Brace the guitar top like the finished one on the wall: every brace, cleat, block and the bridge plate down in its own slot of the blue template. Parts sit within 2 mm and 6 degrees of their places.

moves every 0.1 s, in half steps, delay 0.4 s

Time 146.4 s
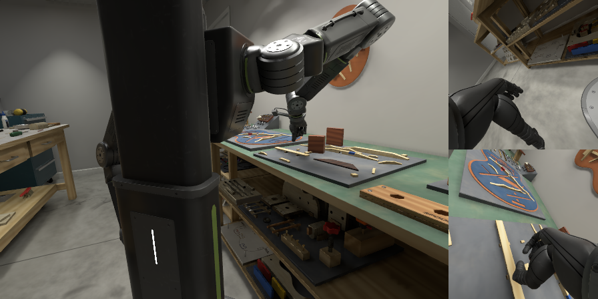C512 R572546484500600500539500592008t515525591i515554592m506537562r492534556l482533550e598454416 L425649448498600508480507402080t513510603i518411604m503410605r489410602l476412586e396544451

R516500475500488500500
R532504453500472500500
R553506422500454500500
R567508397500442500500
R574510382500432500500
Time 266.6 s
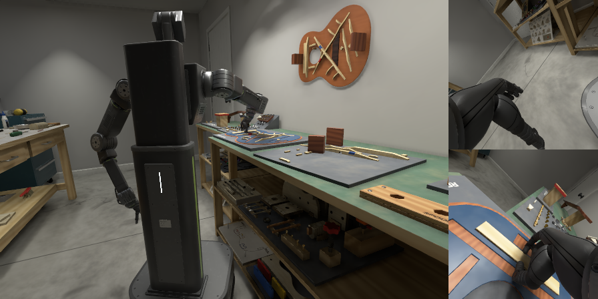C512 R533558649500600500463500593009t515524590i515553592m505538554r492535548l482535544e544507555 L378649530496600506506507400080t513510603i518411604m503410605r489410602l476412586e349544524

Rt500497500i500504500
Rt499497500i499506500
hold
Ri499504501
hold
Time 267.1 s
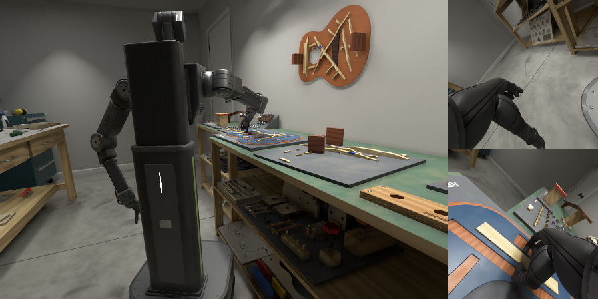C512 R533558649500600500463500593012t515521590i515555591m505538554r492535548l482535544e544507555 L378649530496600506506507400080t513510603i518411604m503410605r489410602l476412586e349544524

Rm500499504r500499503l500499503
Ri500499500r500499504
Rm500500505l500499503
Rm500500504r500500503l500499503
Rm500500504
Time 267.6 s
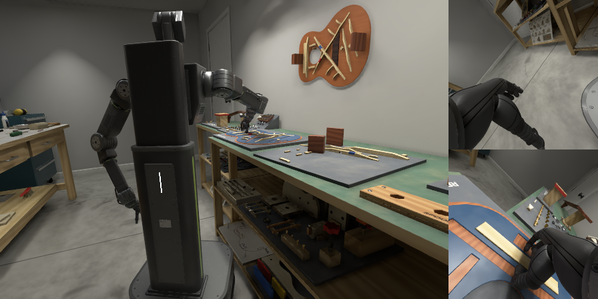C512 R533558649500600500463500593017t514519590i514561592m505538554r492535549l482535544e544507555 L378649530496600506506507400080t513510603i518411604m503410605r489410602l476412586e349544524

Rr500500502
Rr500500502l501500501
Rm500500501l501500501
hold
Rl500500501
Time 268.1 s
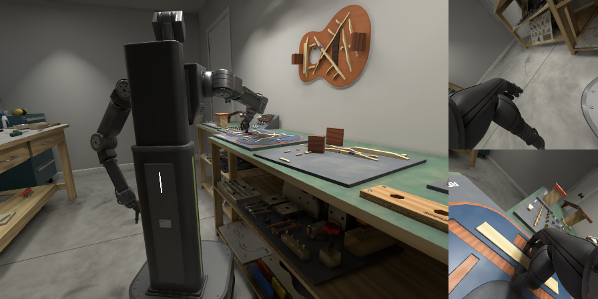C512 R533558649500600500463500593017t514519590i514560592m505537561r492534554l482533549e544507555 L378649530496600506506507400080t513510603i518411604m503410605r489410602l476412586e349544524

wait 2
R500478498
R503458492e519478494
R521444468502508500500
R542444435502516500500
R564456401500524500500
R576470378500528502500
R583480368498530502500
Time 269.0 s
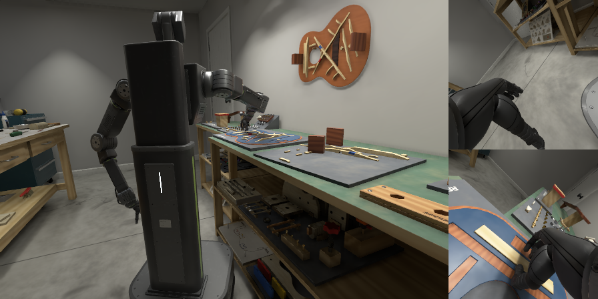C512 R533554649500600500464500593017t514519590i514560592m505537562r492534555l482533550e545506554 L378649530496600506506507400080t513510603i518411604m503410605r489410602l476412586e349544524

R586486365498532502500
R588488365498532500500
R588490363500532500500
R586490363498532500500
R586490363498532502500
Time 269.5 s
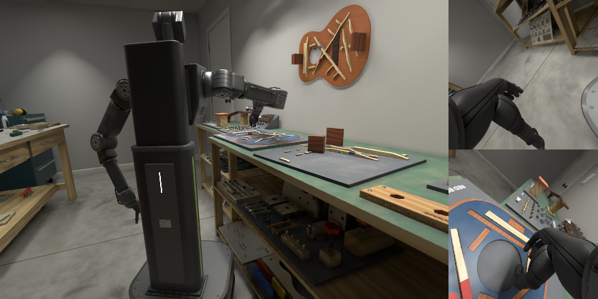C512 R548547627500600501481499598017t514519590i514560592m505537562r492534555l482533550e564502534 L378649530496600507506507400080t513510603i518411604m503410605r489410602l476412586e349544524

R586488365498532502500
R588488365500532500500
R588488365500532500500
R588488365498532500500e483424388
R588488365498532502500
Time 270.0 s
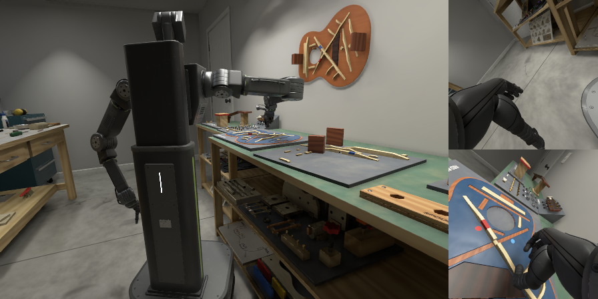C512 R566545599500600501505499600017t514519590i514560592m505537562r492534555l482533550e575492505 L378649530496600506506507400080t513510603i518411604m503410605r489410602l476412586e349544525

R588488365498534500500
R586490365500534500500
R586490365500532500500
R585490367498532500500e458454426
R587488367498532500500
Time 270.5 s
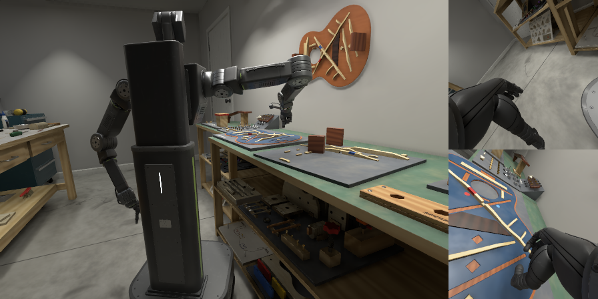C512 R585543571500600501528499596017t514519590i514560592m505537562r492534555l482533550e574476480 L378649530496600507506507400080t513510603i518411604m503410605r489410602l476412586e349544525

R587488367498532500500
R585488367500532500500
R585490367500532500500
R585490367500534500500
R587490367498534500500
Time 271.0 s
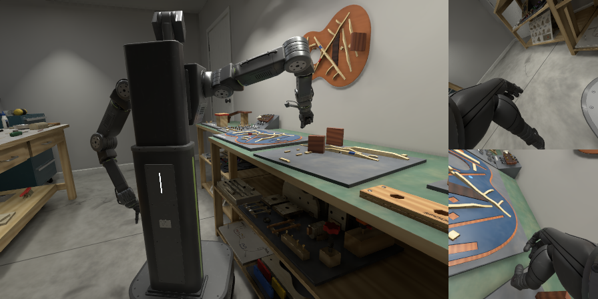C512 R604541542500600501550500586017t514519590i514560592m505537562r492534555l482533550e565464463 L378649529496600507506507400080t513510603i518411604m503410605r489410602l476412586e349544525

R585490367498532500500
R585490367498532498500
R585490367498532498500
R585492369498532500500
R585498371498532500500
